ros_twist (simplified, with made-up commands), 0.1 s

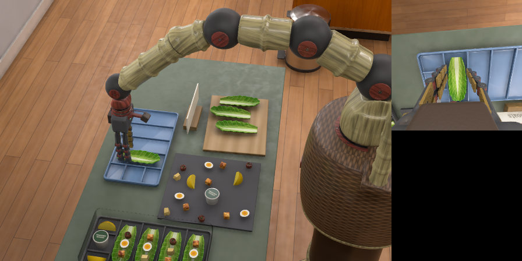R 784 108 909, -1 0 -100, 17 -98 0, 55. Base. Camera 47 1314 2316, 27 -67 -69, -93 -37 -1

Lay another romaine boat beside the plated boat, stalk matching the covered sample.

twist: {linear: {x: -0.060, y: -0.066, z: 0.156}, angular: {x: 0.00, y: 0.00, z: 0.00}}
gripper: {position: 0.059}
cmd_vel: {linear: {x: 0.000, y: 0.000}, angular: {z: 0.00}}
